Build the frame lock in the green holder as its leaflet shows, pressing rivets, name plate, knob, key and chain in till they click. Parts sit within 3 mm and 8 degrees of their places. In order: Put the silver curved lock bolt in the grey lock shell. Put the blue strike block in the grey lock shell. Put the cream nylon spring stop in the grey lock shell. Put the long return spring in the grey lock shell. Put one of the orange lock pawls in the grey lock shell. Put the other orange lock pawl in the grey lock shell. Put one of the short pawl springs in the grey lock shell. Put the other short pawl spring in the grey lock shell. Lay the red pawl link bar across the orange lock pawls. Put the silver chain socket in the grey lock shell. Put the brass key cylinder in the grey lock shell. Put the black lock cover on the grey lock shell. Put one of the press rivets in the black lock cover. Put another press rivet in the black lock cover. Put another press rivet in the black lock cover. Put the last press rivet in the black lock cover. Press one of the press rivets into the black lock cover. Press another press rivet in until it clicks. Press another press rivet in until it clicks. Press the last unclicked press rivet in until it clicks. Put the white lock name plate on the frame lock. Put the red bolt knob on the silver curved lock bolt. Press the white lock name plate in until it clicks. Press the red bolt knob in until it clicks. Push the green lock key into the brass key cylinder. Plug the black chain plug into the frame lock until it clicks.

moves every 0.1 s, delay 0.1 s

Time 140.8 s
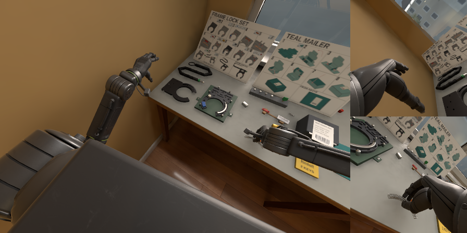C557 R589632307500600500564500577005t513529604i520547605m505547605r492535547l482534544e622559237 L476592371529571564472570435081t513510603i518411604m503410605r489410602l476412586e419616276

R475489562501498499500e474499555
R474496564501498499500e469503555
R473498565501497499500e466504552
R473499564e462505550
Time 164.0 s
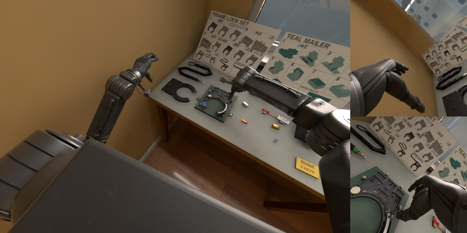C557 R577627368499600501553500585036t513506605i513573605m505536563r492534555l482532549e593565279 L477593375530571564471570435081t513510603i518411604m503410605r489410602l476412586e420617280

R512499481501478504500t500505500i500494500m500500499r500500499e528496476
R512501481500478504500t499500500i500498500m501500500r500500501
R512502480500478505500i500498500
R512502481500478505500t500505500i500493500m500500499r500500499
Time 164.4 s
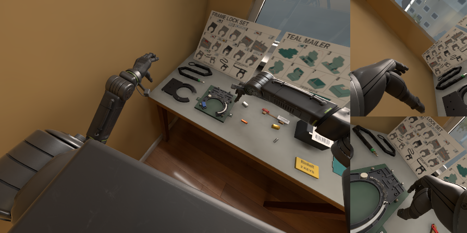C557 R581626363495600501530500595029t513510605i513568605m505536562r492534555l482532549e603564271 L477593375529571564471570435081t513510603i518411604m503410605r489410602l476412586e420617280

R513503481500478505500t500501500i500498500m499500500r500501500
R513502481499478504500t500506499i500495499m500500499r500500499
R513502481499478504500t500499500i500504500m500500501r500500501
R512502481499478504500
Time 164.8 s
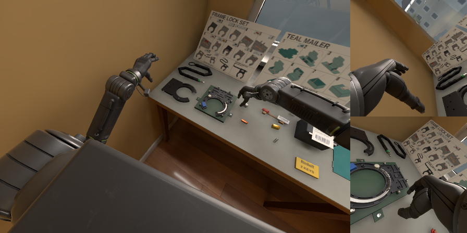C557 R585632352489599498503502600026t513512605i513564605m505536562r492534555l482532550e611569259 L478597368528571564472570435081t513510603i518411604m503410605r489410602l476412586e422621272

R512503482499478504500t500497500
R512503482498478504500
R511503482498478504500
R510505483498478504500
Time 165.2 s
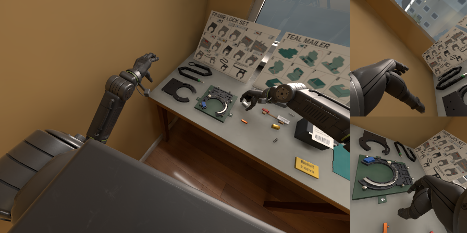C557 R589633346486599494477503597029t512511605i513568605m505536563r492534556l482532550e614571255 L478597368528571564472570435081t513510603i518411604m503410605r489410602l476412586e422621273

R509507484498477504500
R508509486497477503500
R508513487497477503500
R506514488497479503500
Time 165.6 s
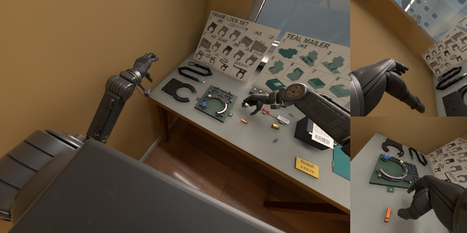C557 R593635340484598487453504588029t512510604i513568605m505536563r492534556l482532550e613575254 L478597368528571564472570435081t513510603i518411604m503410605r489410602l476412586e422621273

R505515490497481502500
R504512492498483502500
R504510493498486501500
R503508494499489501500
